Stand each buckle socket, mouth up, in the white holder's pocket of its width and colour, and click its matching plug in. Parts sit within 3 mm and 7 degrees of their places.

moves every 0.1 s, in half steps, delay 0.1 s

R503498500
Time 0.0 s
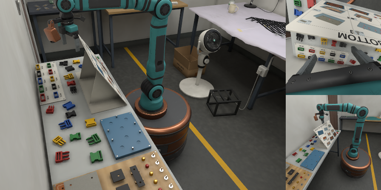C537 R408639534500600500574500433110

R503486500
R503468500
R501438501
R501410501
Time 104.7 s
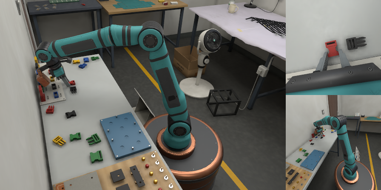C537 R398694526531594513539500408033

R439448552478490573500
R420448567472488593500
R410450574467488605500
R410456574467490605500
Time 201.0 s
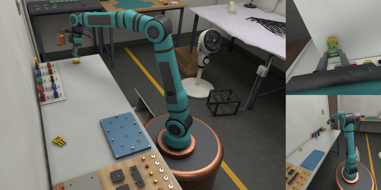C537 R391680591473595487543500410034

R359450438459504591500
R365454441460504589500
R378462450465504580500
R397470457470504570500
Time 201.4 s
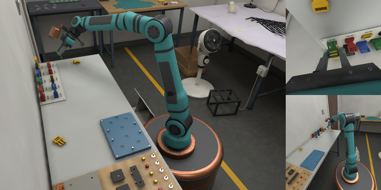C537 R368673580434568469542500409034

R420482468477504554500
R444492476483504538500
R468498486489502524500
hold
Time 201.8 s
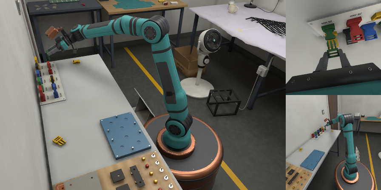C537 R356670575417543463541500409034

hold
hold
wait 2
R500500500501500499500
R500504500500502497500
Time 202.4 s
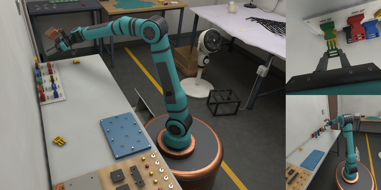C537 R354671574416539463540500409034

R500512500
R503518500
R503514500
R503508500
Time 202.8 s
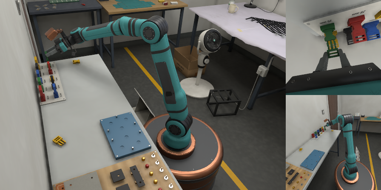C537 R354672574416540463540499408034

hold
hold
hold
R503512500
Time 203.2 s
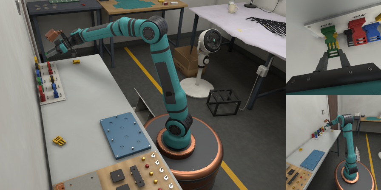C537 R354674574416540463540499408034

R503528500
R503538500
R503538500
R503526500
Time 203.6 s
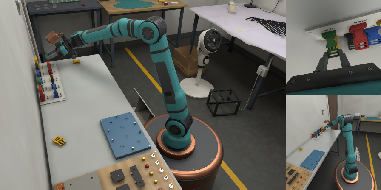C537 R354678574416540463540499408034

R503514500
R501500499
R500488500
R501486499
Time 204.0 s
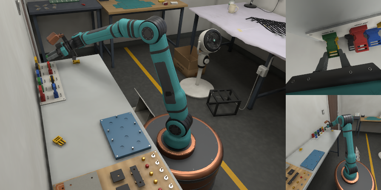C537 R354679574415539463540500408034

hold
hold
R503492500
hold
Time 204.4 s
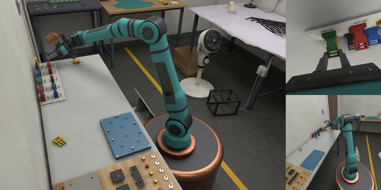C537 R354678574416540463540499408034

hold
hold
hold
hold
R503494500
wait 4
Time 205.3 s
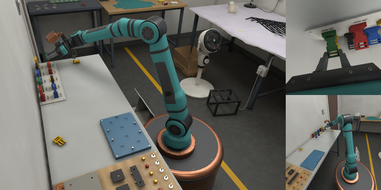C537 R354677574416540463540499408034

R503504500
R503508500
R503510500
R503504500500500500514
R503500500
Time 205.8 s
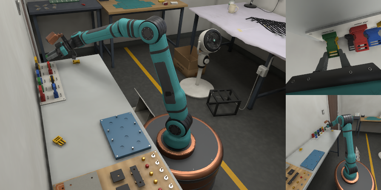C537 R354679574416540463540499408037

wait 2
R504496502
R517490506501500499500
R535484514503502494500
R566484526506504489500
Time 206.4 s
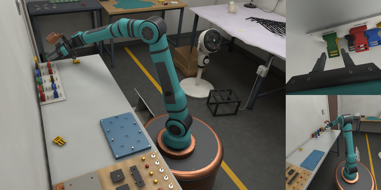C537 R355679575416541464540499408048

R595492537508506482500
R622504548511508476500
R637516555511508471500
R640526555512508469500
